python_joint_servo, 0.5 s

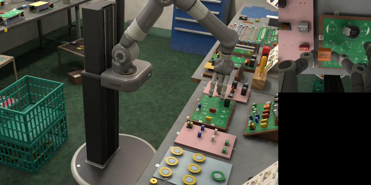R joints 1 25 21 105 -28 61 98, 564 146 88, 0 0 -100, 2 -100 0, 27, tips 0 -27 176, 30 99 175, 0 23 178, -30 97 175. Torso joints 656. Base. Camera 777 -1397 881, -36 79 -49, 90 43 3
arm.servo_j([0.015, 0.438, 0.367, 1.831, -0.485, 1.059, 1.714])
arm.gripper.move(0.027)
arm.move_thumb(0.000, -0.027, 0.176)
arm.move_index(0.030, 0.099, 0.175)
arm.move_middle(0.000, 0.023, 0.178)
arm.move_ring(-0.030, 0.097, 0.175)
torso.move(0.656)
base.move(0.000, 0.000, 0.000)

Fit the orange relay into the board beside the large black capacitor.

arm.servo_j([0.142, 0.445, 0.356, 1.888, -0.476, 0.987, 1.618])
arm.gripper.move(0.012)
arm.move_thumb(0.000, -0.019, 0.173)
arm.move_index(0.030, 0.096, 0.176)
arm.move_middle(0.000, 0.010, 0.174)
arm.move_ring(-0.030, 0.095, 0.176)
